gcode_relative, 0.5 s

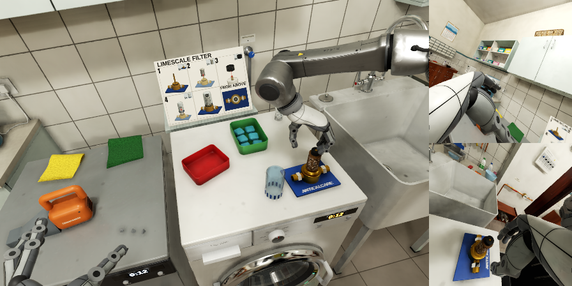R 558 76 179, 0 0 -100, -31 -95 0, 52, tips 13 18 134, 24 86 135, 7 86 135, -12 87 131. L 258 570 338, 96 -7 -28, -18 -89 -41, 104, tips 9 10 133, 25 -112 135, 6 -113 135, -11 -113 131. Base. Camera 69 350 663, 75 -1 -66, -10 -99 -10

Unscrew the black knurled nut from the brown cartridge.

T1 G91 G1 X7.4 Y-30.3 Z-1.4 A0.2 B-0.2 C-38.7 S42.7
T1 M100 (thumb) 0.2 7.4 -0.1
T1 M100 (index) 0.0 -4.3 -0.2
T1 M100 (middle) 0.0 -1.4 0.0
T1 M100 (ring) 0.0 -2.5 0.0
T2 G91 G1 X0.2 Y0.4 Z-0.2
